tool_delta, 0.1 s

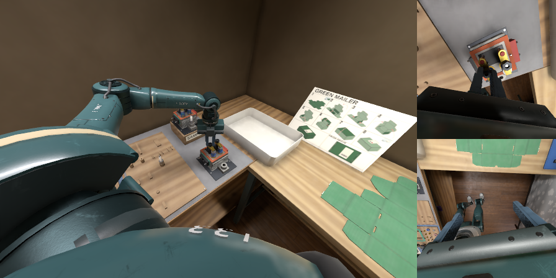R 453 89 -8, 0 100 0, 79 0 -62, 110. L 8 451 471, 0 100 0, 100 0 0, 16. Base. Head 38 42. Camera 582, 0 67 74, 100 0 0

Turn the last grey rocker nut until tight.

R500500500 L500500500500500502493 B500500500 E499500
